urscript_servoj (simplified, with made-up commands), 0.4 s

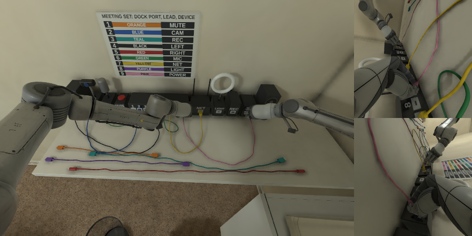R joints 39 69 -55 93 105 -27 -91, 699 -382 39, 64 -3 -77, 5 100 0, 0, tips 17 40 134, 17 61 136, 7 47 77, -11 44 68. L joints 72 35 -101 87 10 -17 26, 712 -36 40, 64 -2 -77, 4 100 0, 0, tips 17 -40 134, 17 -61 135, 7 -48 76, -11 -44 69. Torso joints 884. Base. Head 0 47. Camera 136 -2 632, 68 0 -73, 0 -100 0
right: servoj([0.6875, 1.2033, -0.9514, 1.6264, 1.8278, -0.4713, -1.5855])
right: rq_move(255)
right: set_thumb([0.017, 0.040, 0.134])
right: set_index([0.017, 0.061, 0.136])
right: set_middle([0.007, 0.047, 0.077])
right: set_ring([-0.011, 0.044, 0.068])
left: servoj([1.2572, 0.6022, -1.7667, 1.5181, 0.1704, -0.2897, 0.4522])
left: rq_move(255)
left: set_thumb([0.017, -0.040, 0.134])
left: set_index([0.017, -0.061, 0.135])
left: set_middle([0.007, -0.048, 0.076])
left: set_ring([-0.011, -0.044, 0.069])
set_torso([0.884])
set_base([0.000, 0.000, 0.0000])
set_head([-0.0011, 0.8189])

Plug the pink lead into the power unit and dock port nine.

right: servoj([0.7004, 1.1753, -0.9375, 1.5771, 1.8445, -0.4996, -1.6146])
right: set_thumb([0.021, 0.077, 0.116])
right: set_index([0.025, 0.026, 0.115])
right: set_middle([0.007, 0.047, 0.072])
right: set_ring([-0.011, 0.045, 0.064])
left: servoj([1.2660, 0.5846, -1.7746, 1.4696, 0.1905, -0.2573, 0.4444])
left: set_thumb([0.021, -0.075, 0.117])
left: set_index([0.024, -0.028, 0.116])
left: set_middle([0.007, -0.048, 0.072])
left: set_ring([-0.011, -0.044, 0.064])
set_base([0.000, 0.000, -0.0002])
set_head([-0.0022, 0.8187])
